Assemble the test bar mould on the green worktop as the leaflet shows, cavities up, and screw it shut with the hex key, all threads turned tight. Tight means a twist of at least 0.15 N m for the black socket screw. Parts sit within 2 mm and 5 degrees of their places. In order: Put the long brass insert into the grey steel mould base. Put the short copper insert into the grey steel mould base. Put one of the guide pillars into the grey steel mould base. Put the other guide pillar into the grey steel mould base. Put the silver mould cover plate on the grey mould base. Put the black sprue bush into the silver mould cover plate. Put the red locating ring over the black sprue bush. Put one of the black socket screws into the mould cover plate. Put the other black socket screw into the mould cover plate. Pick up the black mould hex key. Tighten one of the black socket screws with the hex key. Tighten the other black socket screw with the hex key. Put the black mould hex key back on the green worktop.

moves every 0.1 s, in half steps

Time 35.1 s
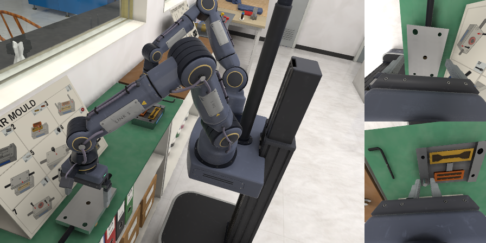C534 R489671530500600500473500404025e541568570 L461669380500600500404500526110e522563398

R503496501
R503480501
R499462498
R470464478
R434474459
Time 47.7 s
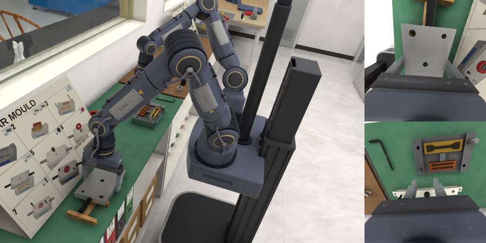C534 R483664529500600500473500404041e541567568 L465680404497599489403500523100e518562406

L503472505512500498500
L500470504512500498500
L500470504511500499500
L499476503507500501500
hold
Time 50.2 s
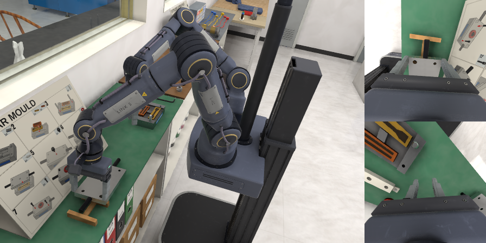C534 R477669478499600495553496415035e517580546 L461669384498599490403500522079e522561402

R484512367496438505500e454552409 L491494455500500500460
R485512369497438506500e463556404 L495494475500500500464
R487512368495438507500 L501496493
R487512368495438507500 L501496502498500501500
R486510380497444506500
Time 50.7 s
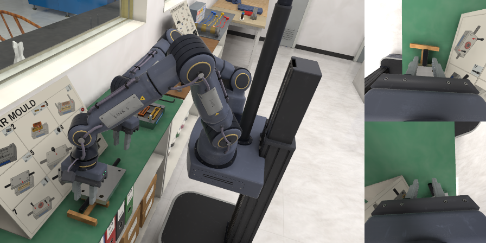C534 R473673441499600491591497459035e508595519 L459669379498599489403500522036e521562400

R490508403497454506500
R494504435497470506500
R496500468497484504500 L504498503
hold
R501498502
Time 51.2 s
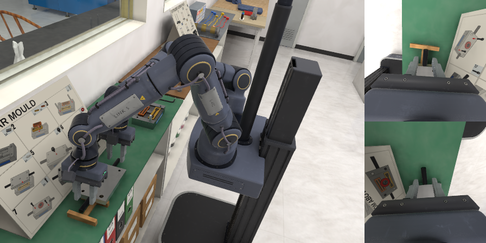C534 R471674429499599489597499478035e509603504 L459669379498599489403500522036e521562400

hold
R501502502 L503500501
R500516500501500502500 L502514499
R497530499 L502530499
R498534496499500503500 L501534497
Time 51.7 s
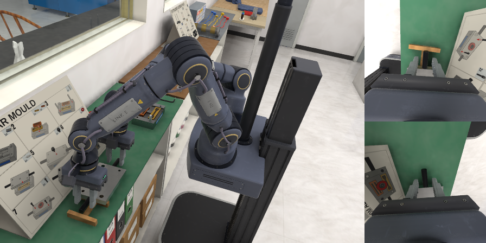C534 R471678429498599490597500478035e509605503 L459673379498599489403500522036e519564400

R501530497 L501530497
R503518501 L502516499
L503504501
hold
R503498501500500500464 L503498501500500500464
hold
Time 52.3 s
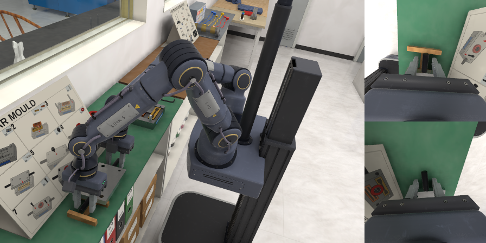C534 R471682429497599489597500477035e509607503 L459677378498599489403500522036e517566399

hold
hold
hold
hold
hold
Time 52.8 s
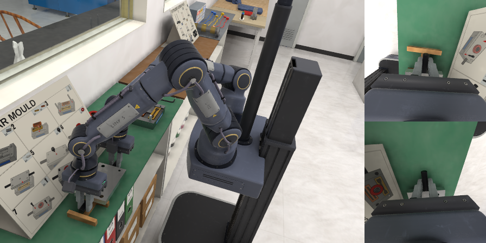C534 R471682428497599489597500478015e509607502 L459677378498599489403500522015e517566399

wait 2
R503492501502500499500 L503496501502500499500
R503486501504500500500 L503492501504500500500
R501476502506500499500 L501488502506500499500
R501468502506500499500 L501484502506500499500
R504462503506502499500 L501480502507500501500
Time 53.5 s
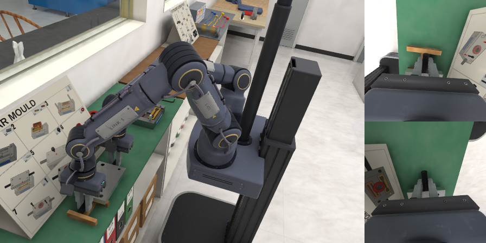C534 R470680429499600494597500478015e510607500 L459676378499600494403501522015e517566398

R504462503507500501500 L504478503507500501500
R503456501507500501500 L503480501506500499500
R503462501506500499500 L501484502506500499500
R503476501
hold
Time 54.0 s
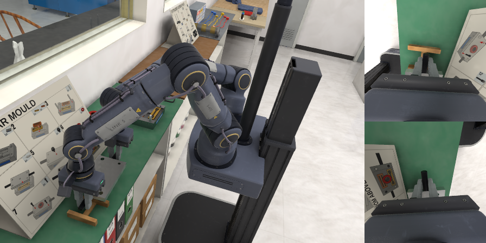C534 R471673428500600500597500478015e513605495 L459674378500600500403500522015e519566396

L504492503500500500500
hold
hold
R506486515e491498516 L506486515
R510480531e485486536 L510480531
R514472550e489468554 L514470550
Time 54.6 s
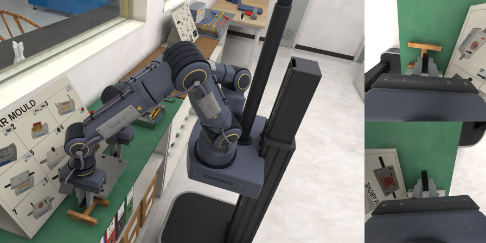C534 R471671431500600500598500478015e511603499 L460673381500600500402500522015e520565398

R519466563500502500500e493456566 L517460564500502500500
R525464578 L521458580
R527466590 L525462591
R529470598500502500500 L527468599502502499500
R529474598 L527472599
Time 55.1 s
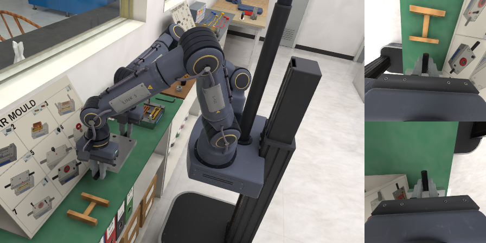C534 R477664453499600499597501477015e511590523 L465665403500600500403500523015e527558404

R530480600502502499500e516468592 L528478601
R529484603e520474590 L527484602503502501500
R528490601 L527488602
R529492603500502500500 L527492604502502499500
R531494602 L527492604
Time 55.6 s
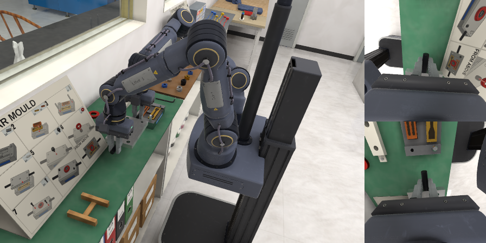C534 R484662480499600500597501476015e518581548 L471663430500600500403500524015e529555409

R530492600 L528492601500504500500
R531492602502502499500 L529492603
R530492600e549486571 L527492599
R528494601e553488571 L527494602
R528496601500502500500e562484562 L526494600
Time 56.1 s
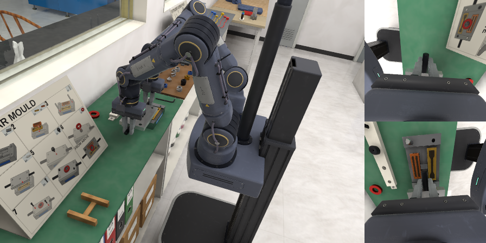C534 R491662508499600500597501475015e532575569 L478663458500600500403500525015e523555416

R527496599 L526494600
R528498596 L525496596502502499500
R525500582502502499500 L522500581
R520502569 L519500567
R515500549 L514500550501502502500
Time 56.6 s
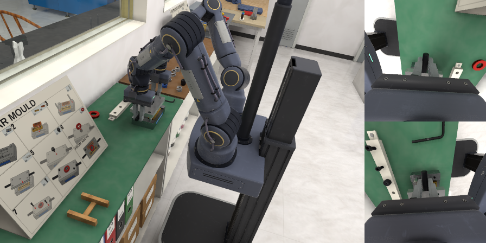C534 R497664532500600499597500474015e548571581 L484664482501600500403501526015e515557428

R511498533 L510498531
R506496515 L506496515
hold
L501492497
hold
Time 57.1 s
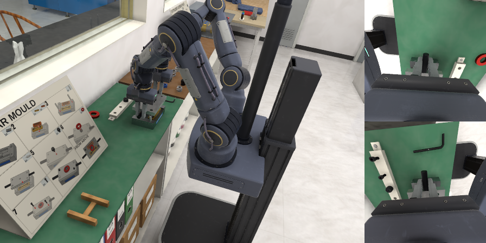C534 R499665536500600500597500474015e551571583 L485665486500600500404500526015e514558431

R502492499
hold
hold
L503492496
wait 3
R503492501502502499500 L501494497501502497500
R502494499503502496500 L501498497
